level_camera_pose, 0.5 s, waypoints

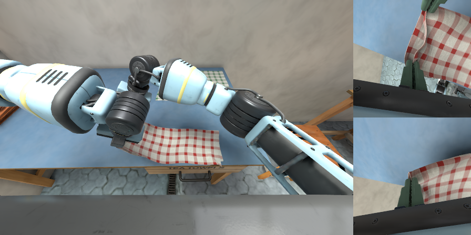R -199 363 308, -51 85 -15, 86 51 0, 2. L -202 364 195, -50 85 17, 86 51 2, 3. Base. Head 0 52. Camera 1306, 0 78 62, 100 0 0
R450591327449585485586551500002 L450591299450585517586551502003 B500500500 E500500

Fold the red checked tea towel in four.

R435577328429569485570571499000 L434578299430569518570571501006 E499500
